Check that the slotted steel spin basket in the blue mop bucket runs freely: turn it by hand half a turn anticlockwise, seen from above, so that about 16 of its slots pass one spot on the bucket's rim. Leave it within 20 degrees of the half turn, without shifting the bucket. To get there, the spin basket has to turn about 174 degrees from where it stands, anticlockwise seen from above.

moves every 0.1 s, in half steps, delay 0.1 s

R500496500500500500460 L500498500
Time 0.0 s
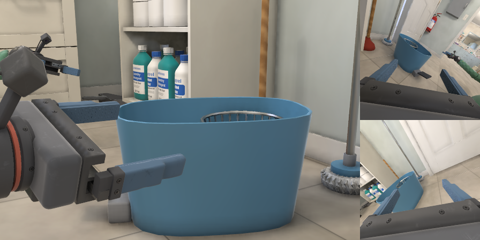C513 R490525354575507566561530427110e339535259 L415526542575507435439471427110e261543527

R502492511498500501460
R507488529495500507460
R512482553492500512460
R517478570490502516460
R520478586487504519460 L497496500
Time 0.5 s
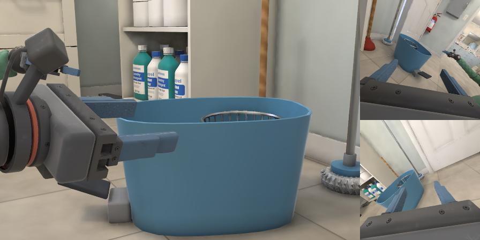C513 R493523363574515565559531425049e343545274 L415526542575507435439471426110e261543527

R523478599486504520477
R523478605486502523500
R521482609484502525500 L500498500
R519484606484504525500
R520488608486504523500
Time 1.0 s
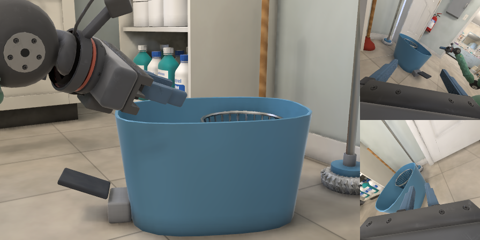C513 R499519390571538559550532420026e363556303 L415526542575507435439471427110e261543527

R521490609486504523500
R520494608486506523500
R519494609486506523500
R517496607486506523500
R519498609484508522500
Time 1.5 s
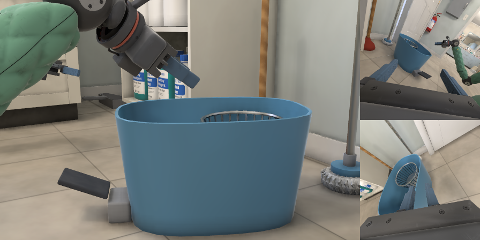C513 R505517418564559550540531414026e385555330 L415526542575507435439471427110e260543527

R520500608484510522500e589466576
R520500608486512520500e619440523
R522502603487514519500e639418495
R519506600486516518500e635410501
R520508602485518513500e623408525
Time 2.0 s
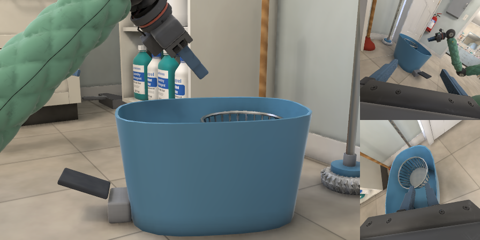C513 R510519445557575534524525406026e415540339 L415526542575507435439471427110e260543527

R523510605485520510500e612406545
R525512604485520508500e598408563
R526514602484520506500e586408579
R526516599484520506500e569414594
R529520600484522503500e556416606
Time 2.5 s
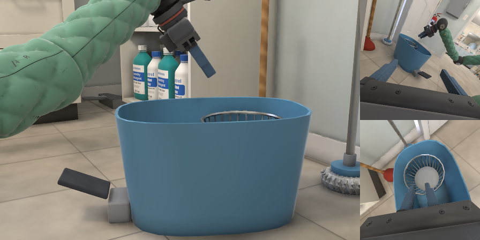C513 R517523472556582512504511401026e439516355 L415526542575507435439471427110e260543527

R529524597484520500500e540422614
R531530590484518500500e527426618
R532534579484516500500e518426612
R532536557487514501500e514432592
R530536540490512498500e509442574
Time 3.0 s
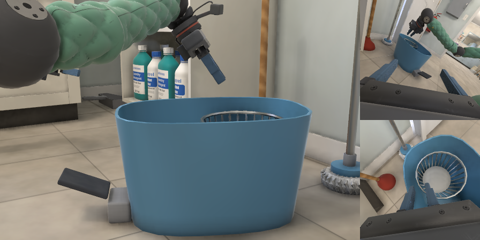C513 R526532493556583491488497401026e447496382 L415527542575507435439471427110e260543527

R526532517493508498500e504462550
R517522507494506500500e499476535
R510512499e499486520
hold
hold
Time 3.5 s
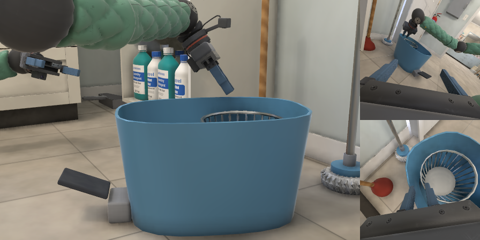C513 R531537495556582484483492402026e449489388 L415526542575507435439471426110e260543527

hold
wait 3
R500494497
hold
hold
hold
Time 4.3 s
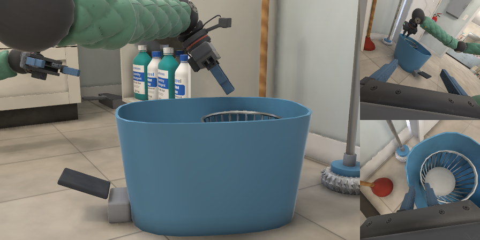C513 R531537495555582484483493402026e449489388 L415526542575507435439471427110e260543527

R506506495e501494504
R513516491e508482501
R522526486e511476501
R522530486e508478503
R525534486e505480509
R525532489e502482514
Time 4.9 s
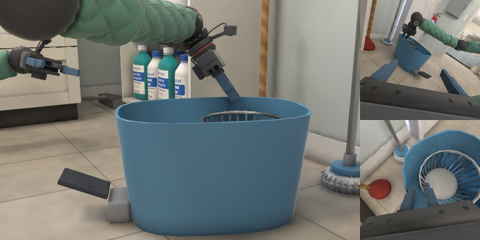C513 R535543492556582484483493402026e452484387 L415526542575507435439471427110e260543528

R522530491e499486517
R517522493e498490515
R512516495e496494517
R509508495e496496514
R504502499e493498514
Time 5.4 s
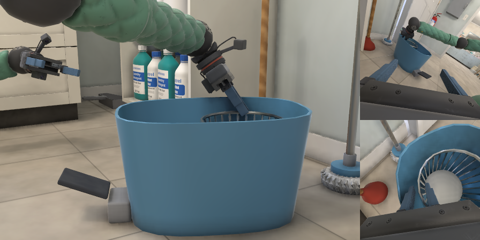C513 R540550491555582484483493402026e453480389 L415526542575507435439471427110e260543528

hold
hold
R499496498
hold
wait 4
R497496500502500499482
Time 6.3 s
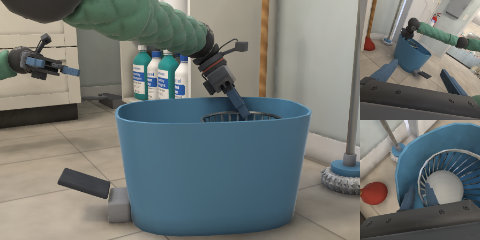C513 R540551490555582484483493402026e453480389 L415526542575507435439471427110e260543527

hold
hold
R502496499
R500498500500500500496
hold
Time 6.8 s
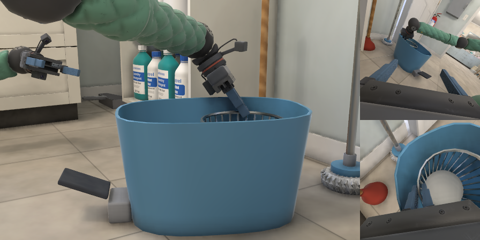C513 R540551490556582484483493402012e453480389 L415526542575507435439471427110e260543527

R500498500500500500496
hold
hold
R498496501503500500500
hold
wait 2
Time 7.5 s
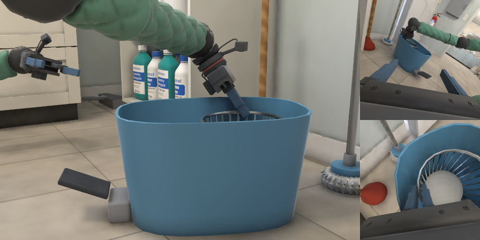C513 R540551490556582484483492402011e453480389 L415526542575507435439471427110e260543527

R494496500503494500500
R489496502503486500500
R483496502503478500500
R477496504502472499500
R474496501500466500500
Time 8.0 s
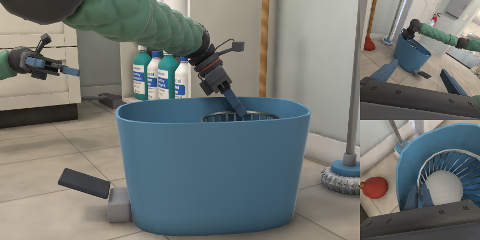C513 R537551491557582491494493400011e454480385 L415526542575507435439471427110e260543527

R470498500500462500500
R470498497501462502500
R468498497501460502500
R468498494501460502500
R468498491501460502500
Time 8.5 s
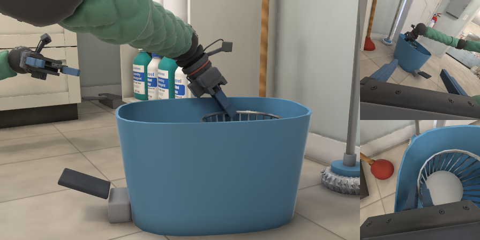C513 R529551491557581512531492405011e458481367 L415526542575507435439471427110e260543527

R471498488501460502500
R471498485501460502500
R473498484500460500500
R473498481500460500500
R477498480500462500500
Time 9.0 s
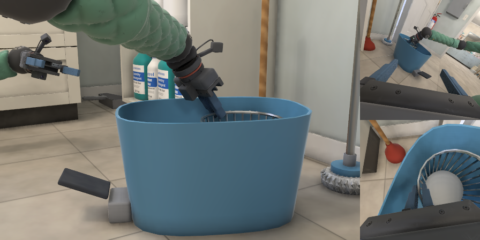C513 R522551488549581532563492422011e460480352 L415526542575507435439471427110e260543527

R477498477501460502500e507490457
R479498476498462501500e507484459
R480498475498460501500
R482498473500462500500
R483498472501460502500
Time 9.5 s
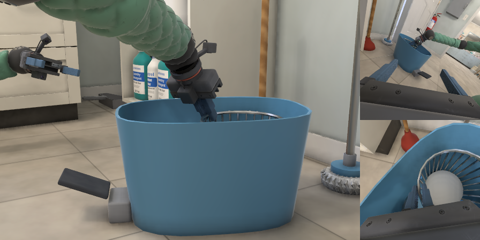C513 R516551483534582547586493449011e462476339 L415526542575507435439471427110e260543527

R486498469500460500500
R488498471498460501500
R492498470498462501500
R492498470500462500500
R495498467500462500500
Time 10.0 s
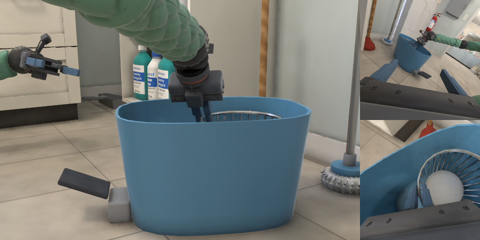C513 R513551476516582556598493483011e462473330 L415526542575507435439471427110e260543527

R498498467500462500500
R499498469500462500500
R502498469499460498500
R503498468497460500500
R506498468498460501500
